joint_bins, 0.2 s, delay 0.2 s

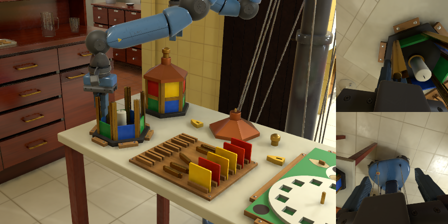R joints -17 7 107 0 -114 17, 449 -105 205, 0 0 -100, 0 -100 0, 94. L joints 34 31 47 0 -78 -117, 511 506 66, 0 0 -100, -99 -12 0, 9. Torso joints 830. Base. Camera -34 1514 526, 28 -88 -38, -95 -31 1

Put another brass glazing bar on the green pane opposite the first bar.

128 128 128 128 128 128 255 128 128 128 128 128 128 65 128 128 128 128
